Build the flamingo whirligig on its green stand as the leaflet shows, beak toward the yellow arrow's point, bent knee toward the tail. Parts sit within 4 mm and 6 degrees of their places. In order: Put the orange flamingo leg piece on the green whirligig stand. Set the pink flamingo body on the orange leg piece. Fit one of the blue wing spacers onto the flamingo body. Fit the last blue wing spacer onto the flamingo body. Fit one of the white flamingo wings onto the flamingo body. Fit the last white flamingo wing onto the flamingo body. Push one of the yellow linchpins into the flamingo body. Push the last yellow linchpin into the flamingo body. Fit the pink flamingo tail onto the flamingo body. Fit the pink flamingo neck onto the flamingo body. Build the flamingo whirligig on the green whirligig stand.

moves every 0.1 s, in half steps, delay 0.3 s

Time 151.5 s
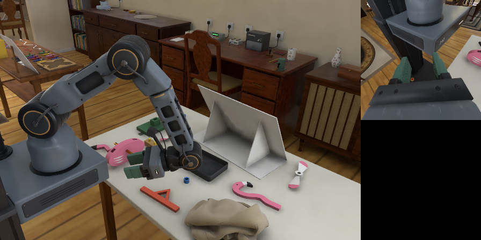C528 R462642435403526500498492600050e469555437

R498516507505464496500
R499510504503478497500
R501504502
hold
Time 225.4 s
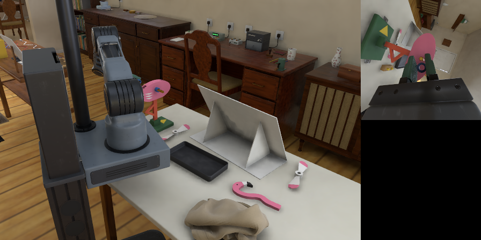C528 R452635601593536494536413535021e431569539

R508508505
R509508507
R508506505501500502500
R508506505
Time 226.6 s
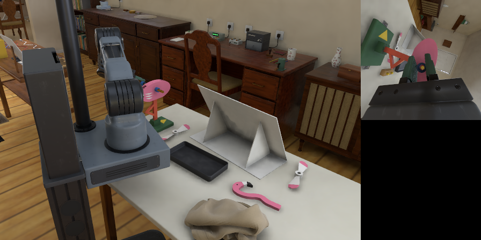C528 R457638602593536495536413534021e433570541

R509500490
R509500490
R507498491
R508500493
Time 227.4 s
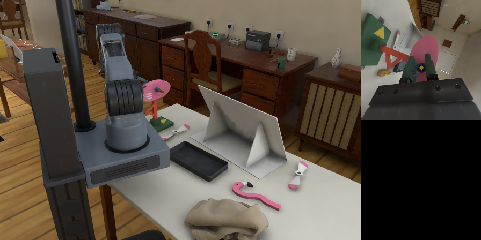C528 R461638599593536495536413534021e435566540

R508500493
R507500491
R507500491
R510500492
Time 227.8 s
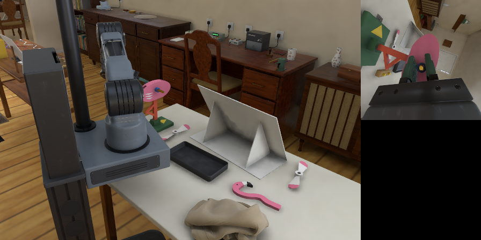C528 R463638597593536495536413534021e435564539

R510500492
R509500490
R509500490
R509500490
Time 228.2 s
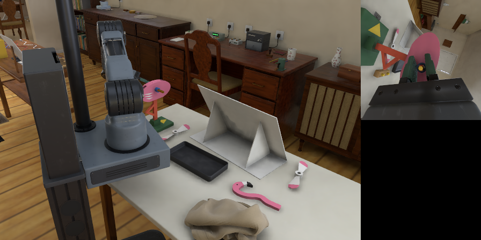C528 R464639595593536495536413534021e436563538

R510502492
R508502493
R499500503
hold
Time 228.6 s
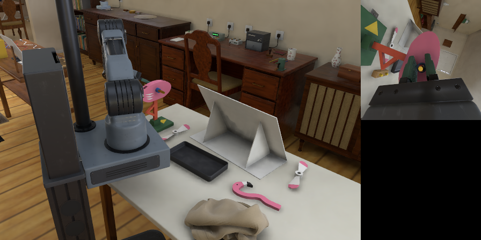C528 R466638593593536495536413534021e437561538

hold
hold
hold
hold
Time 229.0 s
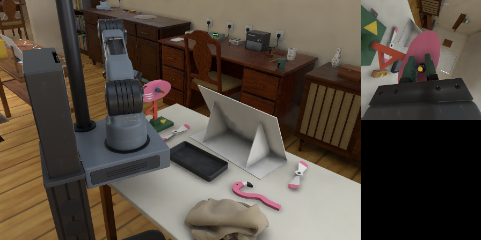C528 R466638593593536495536413534021e437561538

R500502500500500500517
hold
hold
hold
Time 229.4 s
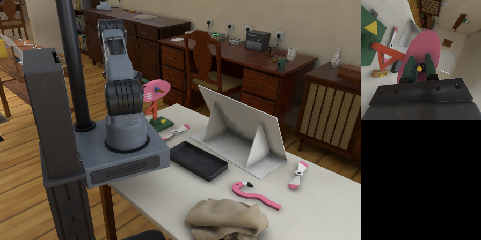C528 R466638593593536495536413534021e437561538

hold
hold
hold
hold
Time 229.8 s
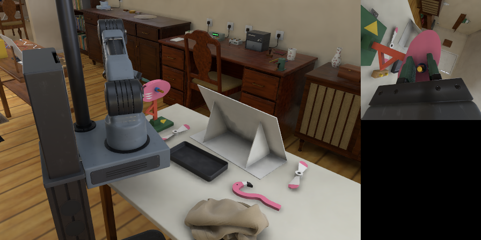C528 R466639593593536495536413534033e437562538

R483490495
R466480493
R455456493503500501500
R458436496506500504500
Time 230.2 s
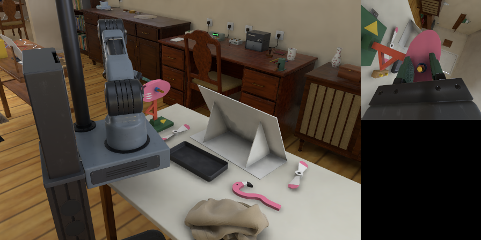C528 R466639593593536495536413534038e437562538

R485414501509502507500
R517404507512504510520
R550406508516506514500
R570418506517506513500
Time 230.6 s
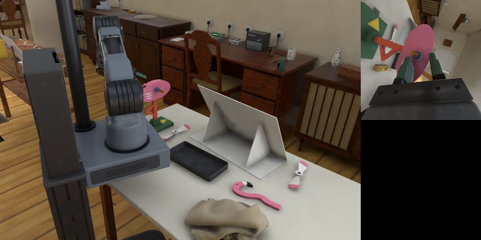C528 R458630592593538496537413532038e434557534

R588438502517506511500
R600456500516508509500
R609476495515508507500
R610490492515508507500
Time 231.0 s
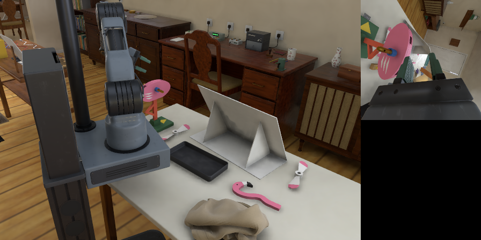C528 R466612593589546497545414522038e441544526

R613502489515508507500
R612512485513510506500
R610520479513508506500
R609524478513508506500
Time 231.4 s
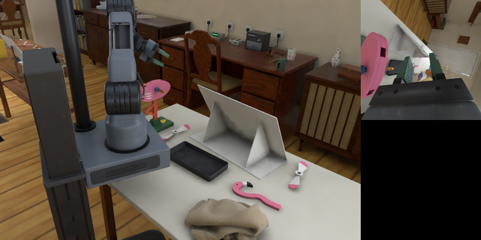C528 R488605593586551498551415509042e452538520

R605526473513508506500
R604530471511508507500
R602530465511508507500
R601530461513508506500
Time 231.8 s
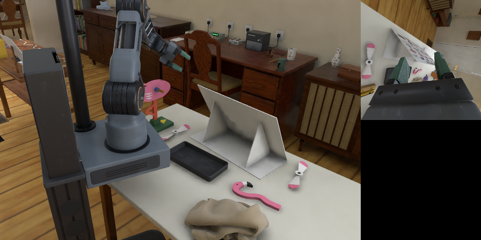C528 R512609589583555498555417497058e462537518

R602528459515506505500
R599528458513506506500
R600526453515506505500
R597524452515506505500
